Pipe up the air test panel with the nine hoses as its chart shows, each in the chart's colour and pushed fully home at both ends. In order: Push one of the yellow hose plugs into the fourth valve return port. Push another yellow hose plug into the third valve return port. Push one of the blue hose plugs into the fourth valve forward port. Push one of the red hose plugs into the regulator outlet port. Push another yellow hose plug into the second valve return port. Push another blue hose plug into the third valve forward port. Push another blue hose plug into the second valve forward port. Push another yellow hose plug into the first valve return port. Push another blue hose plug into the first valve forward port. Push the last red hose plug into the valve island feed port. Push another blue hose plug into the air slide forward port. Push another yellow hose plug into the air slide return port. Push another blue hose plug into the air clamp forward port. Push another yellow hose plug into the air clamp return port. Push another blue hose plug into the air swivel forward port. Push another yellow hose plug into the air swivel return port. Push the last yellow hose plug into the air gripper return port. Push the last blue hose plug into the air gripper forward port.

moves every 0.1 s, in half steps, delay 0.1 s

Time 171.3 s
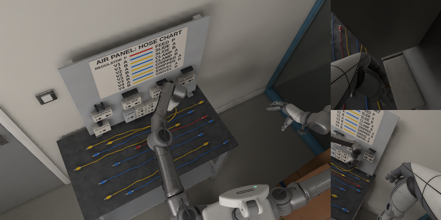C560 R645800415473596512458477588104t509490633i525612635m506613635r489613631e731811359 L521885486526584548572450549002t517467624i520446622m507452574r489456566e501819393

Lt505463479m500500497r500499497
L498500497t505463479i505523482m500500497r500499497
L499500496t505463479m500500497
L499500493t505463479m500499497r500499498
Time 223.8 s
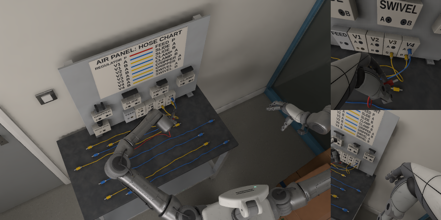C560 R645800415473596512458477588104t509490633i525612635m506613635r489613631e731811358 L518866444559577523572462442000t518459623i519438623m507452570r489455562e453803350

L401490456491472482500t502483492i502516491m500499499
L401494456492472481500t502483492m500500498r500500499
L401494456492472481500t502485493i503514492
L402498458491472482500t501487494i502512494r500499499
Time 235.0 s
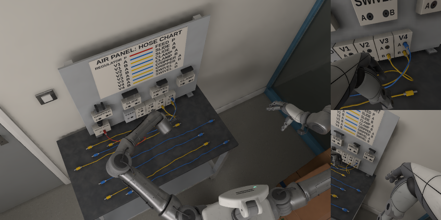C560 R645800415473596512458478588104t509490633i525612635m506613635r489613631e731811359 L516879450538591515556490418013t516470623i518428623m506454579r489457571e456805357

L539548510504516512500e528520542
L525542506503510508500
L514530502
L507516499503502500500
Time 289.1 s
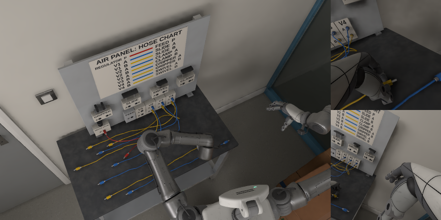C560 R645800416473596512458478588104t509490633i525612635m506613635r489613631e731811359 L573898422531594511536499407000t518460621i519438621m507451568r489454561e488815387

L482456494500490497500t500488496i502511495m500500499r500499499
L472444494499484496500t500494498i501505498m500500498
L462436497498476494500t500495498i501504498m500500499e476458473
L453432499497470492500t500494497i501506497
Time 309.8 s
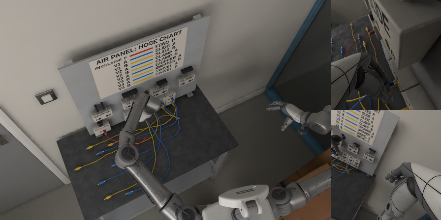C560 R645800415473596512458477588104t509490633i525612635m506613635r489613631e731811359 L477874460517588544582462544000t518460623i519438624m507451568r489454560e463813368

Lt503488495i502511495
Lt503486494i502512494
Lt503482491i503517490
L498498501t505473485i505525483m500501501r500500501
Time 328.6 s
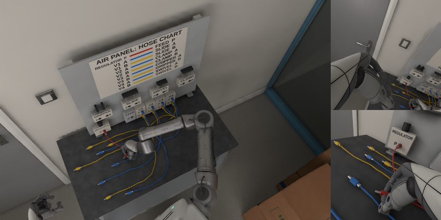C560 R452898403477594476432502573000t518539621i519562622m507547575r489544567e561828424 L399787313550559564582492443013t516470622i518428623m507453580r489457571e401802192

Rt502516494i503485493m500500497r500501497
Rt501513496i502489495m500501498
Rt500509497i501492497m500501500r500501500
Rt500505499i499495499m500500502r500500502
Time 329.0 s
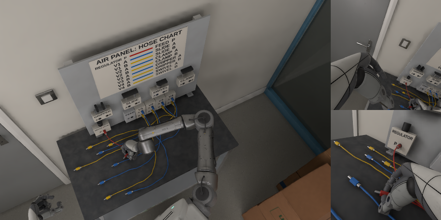C560 R452898403477594476432502573000t518539622i520562623m507547571r489545564e561828425 L399787313550559564582492443013t516470622i518428623m507453580r489457571e401802192

Rt500504499i500496499m500500503r500499503
R504504499m500500503
Rm500500503r500500502
hold
Rr500500501
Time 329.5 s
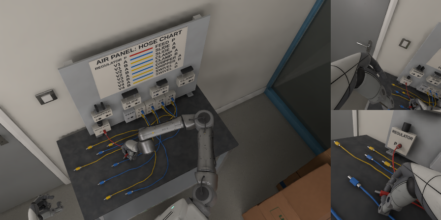C560 R452898403477594476432502573001t518538622i519563623m507547575r489544567e561828424 L399787313550559564582492443013t516470622i518428623m507453580r489457571e401802192

R504500499
R504494499500502500500
R506486501500504500500
R507474502498510501500
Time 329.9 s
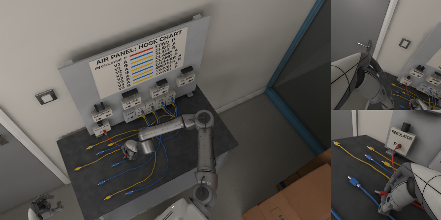C560 R453898403477594476432502574000t518539622i519562623m507547576r489544568e561828424 L399788313550559564582492443013t516470622i518428623m507453580r489457571e401802192

R508464504498516501500t500505498i501495498r500500499
R512460506497522500500t500506498m500500498r500501498
R516460508497530500500t500507498i501494498m500500497r500500497
R516460510497534500500t500507498i501493497m500500497r500501497
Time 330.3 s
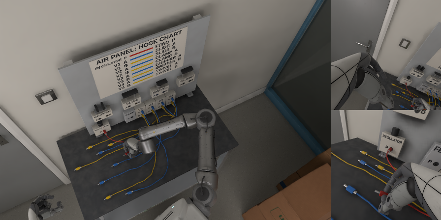C560 R454890404473594478443503582000t518539622i519562623m507547575r489545566e563824424 L399787313550559564582492443013t516470622i518428623m507453580r489457571e401802192

R516464510497536500500t501508497i502492496m500500497r500501497e490476497
R514466512496536501500t501510497i502491496m500501497e486474496
R513466513494536499500t501510496i502490495e485480497
R514468514496536498500t501511496
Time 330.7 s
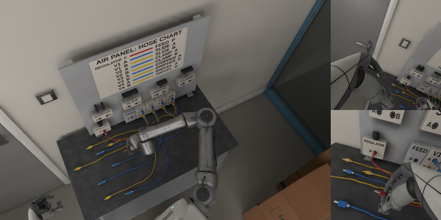C560 R457882407467593483467505594000t518539622i520562624m507548571r489546563e562819423 L399788313550559564582492443013t516470622i518428623m507453580r489457571e401802192

R515472519497536500500t501512495i501489494
R515474522497538500500t501512495i501488494
R516478523496538498500t501513495i502487494
R517482525496536498500t502514494i503487493
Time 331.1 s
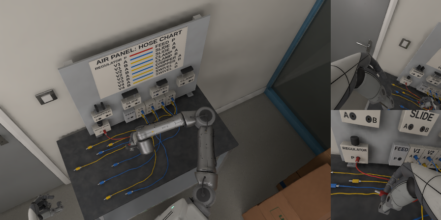C560 R460877411463592490495509600000t518539622i519562623m507548570r489546563e560816423 L399787313550559564582492443013t516470622i518428623m507453580r489457571e401802192

R517486528497536500500t502515494i503486493r500500499
R518490529497536500500t501515494i502485492m500500499
R518494529497536500500t502516493i502484491
R518498532497538500500t502517493m500500499r500501499
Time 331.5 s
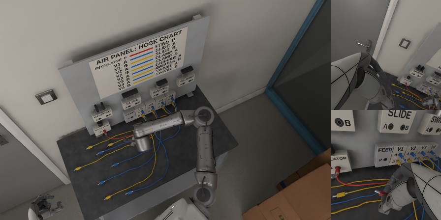C560 R463874418462592498522512597000t518540623i519561624m507548570r489546562e558815423 L399787313550559564582492443013t516470622i518428623m507453580r489457571e401802192

R518502532496536498500t502517492m500501499
R515504532494536499500t502515493i503486492m500501499r500501499
R513506533496536501500t502517493i503484492
R512508534497536500500t502516493m500500499r500500499
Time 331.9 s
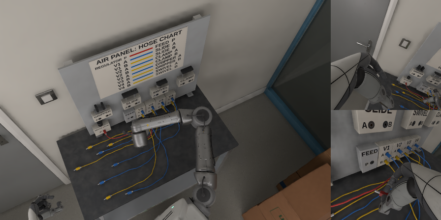C560 R466875425462592505548515587000t518540623i519561624m507549568r489547561e556815423 L399787313550559564582492443013t516470622i518428623m507453580r489457571e401802192

R511508532497536500500t501513495i501487494
R505508532497536500500t501509497i500491496
R501508533497536500500t501511496i501489495
R499510534497536500500t501514495i502487494e468502498
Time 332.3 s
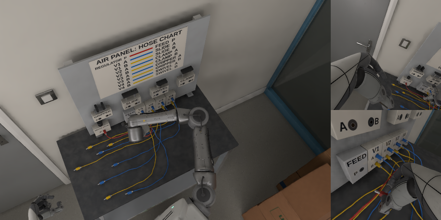C560 R468877433465593513570517570000t518539623i519561624m507549568r489547560e552817423 L399787313550559564582492444013t516470622i518428623m507453580r489457571e401802192

R496510534497534500500t502516493i503486492e466494496
R493506536498532501500t502518492i503484491e465492495
R490504536498526501500t502519491i504482490
R489502532498518501500t502519491i501482489
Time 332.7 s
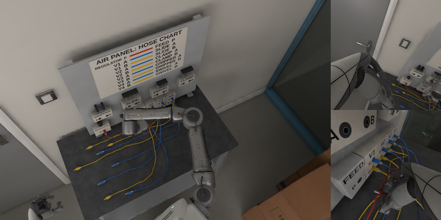C560 R466879441468593519585519550000t518540623i523561624m507549568r489547560e545817422 L399788313550559564582492443013t516470622i518428623m507453580r489457571e401802192

R490502526500510500500t502519491
R493500521500506500500t502519491
R496498514t502519492i502483490
R498498507t502513494i501488493
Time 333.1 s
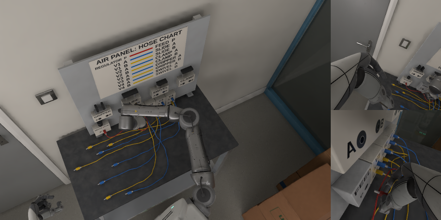C560 R464879447470593520588519543000t518540623i520561624m507549568r489547560e540818422 L399788313550559564582492443013t516470622i518428623m507453580r489457571e401802192

Rt501509496i500491495
Rt501510496
Rt501510496
Rt501510496
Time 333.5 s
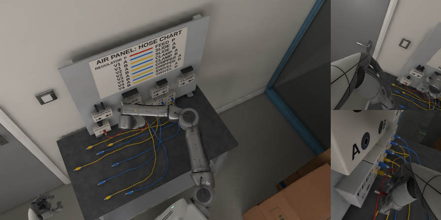C560 R464879447470593520588519543000t518539623i519561624m507549568r489547560e540818422 L399787313550559564582492443013t516470622i518428623m507453580r489457571e401802192

R501498502
R501498504500498500500
R501498507
R500496510
R499496511500498500500
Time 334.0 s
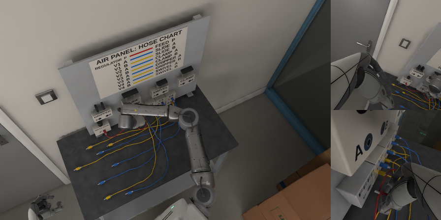C560 R463879448470593520588519544000t518539623i519561624m507549568r489547560e540818422 L399787313550559564582492443013t516470622i518428623m507453580r489457571e401802192

R497498512
R497498512
R496498511
R497498510t501510496
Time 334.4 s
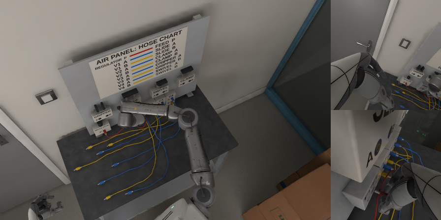C560 R462879451470593519587519545000t518539623i519561624m507549568r489547560e539818422 L399787313550559564582492443013t516470622i518428623m507453580r489457571e401802192

R498498507t501510496
R499498506t501510496
Rt501510496
Rt501512495i502489495
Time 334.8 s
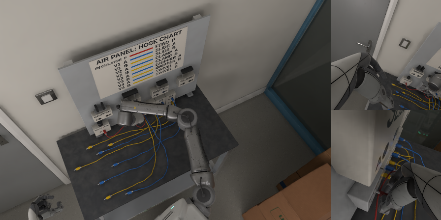C560 R461879453470593519587519545000t518539623i519561624m507549568r489547560e538818422 L399787313550559564582492443013t516470622i518428623m507453580r489457571e401802192

Rt501514494i503487493
Rt501516493i503486492
Rt502522490i504480488m500500501r500500501
R500498503t503531483i505472479
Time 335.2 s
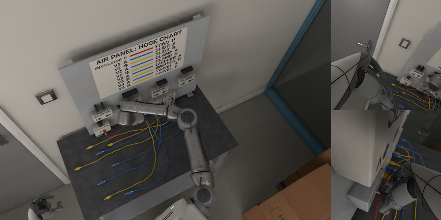C560 R461879453470593520587519545000t518539623i520561624m507549568r489547560e538818422 L399787313550559564582492443013t516470622i518428623m507453580r489457571e401802192

R498500504t504534481i506470477
R499500506t504534480i507470477
R498500507t504534481m500500499r500500499
Rt504534481
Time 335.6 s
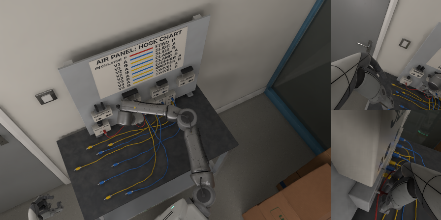C560 R461879453470593520587519545000t518540623i519561624m507549568r489547561e537818422 L399787313550559564582492443013t516470622i518428623m507453580r489457571e401802192

Rt504533480
R501500502t504533480
Rt504533480
R503498500t504533480
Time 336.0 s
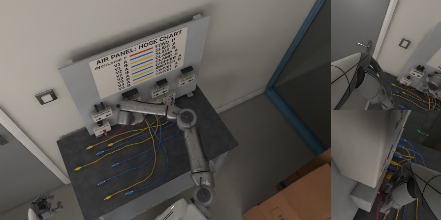C560 R461879453470593520587519545000t518540623i519561624m507549567r489547560e537818421 L399787313550559564582492443013t516470622i518428623m507453580r489457571e401802192

Rt503533480
Rt503533480
Rt503533480
Rt503533480
Rt503533480
Rt503533480
Rt503533480
Rt503529484i506473481
Rt500513495i502487494
Rt500499500i500501500
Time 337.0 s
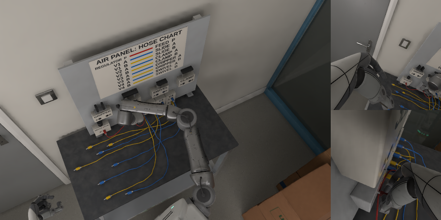C560 R461879453470593520587519545000t518540623i519561624m507549567r489547560e537818421 L399787313550559564582492443013t516470622i518428623m507453580r489457571e401802192

hold
Ri500501500
Rt500499500i500501500
Rt500498500i500502500
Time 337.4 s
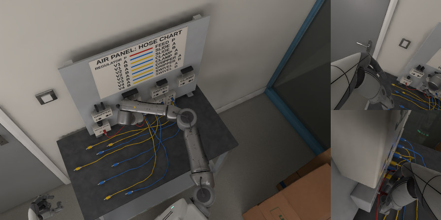C560 R461879454470593520587519545001t518538623i519563624m507549567r489547560e537818421 L399788313550559564582492443013t516470622i518428623m507453580r489457571e401802192

Rt499494499i499506499m500499503r500499502
Rt499492499i499508499m500498507r500499505
Rt499495499m500498508r500499506
Ri500502500m500500507r500499506
Rm500500505r500499505
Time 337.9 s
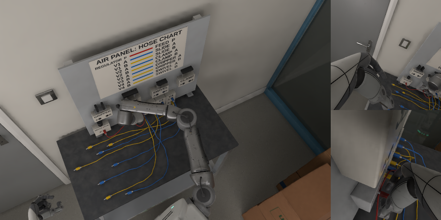C560 R461879454470593520587519545011t516531622i518570623m507547574r489545565e537818421 L399788313550559564582492443013t516470622i518428623m507453580r489457571e401802192

Rm500500504r500498504
Rr500499503
hold
hold
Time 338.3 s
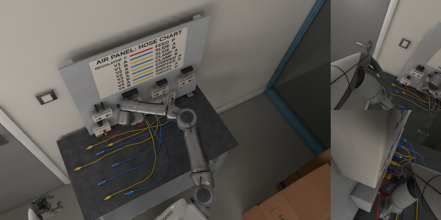C560 R461879454470593520587519545011t516531622i518570624m507547580r489543571e537818421 L399787313550559564582492443013t516470622i518428623m507453580r489457571e401802192

hold
R503500498
R502502496500502500500
R500502497
R500502497501502502500
R502500496
